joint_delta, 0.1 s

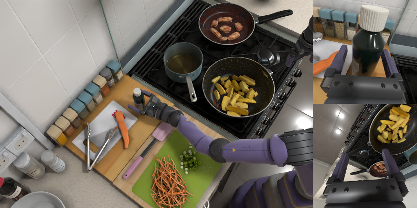R joints 114 3 -76 77 -73 109 -101, 324 52 295, 0 0 -100, 0 100 0, 68. L joints 21 52 -8 47 -67 -27 -56, 392 612 98, 62 79 0, 79 -62 -1, 68. Torso joints 437. Camera -220 538 1173, 47 0 -88, -14 -99 -8

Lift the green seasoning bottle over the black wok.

L500499500500501500499461
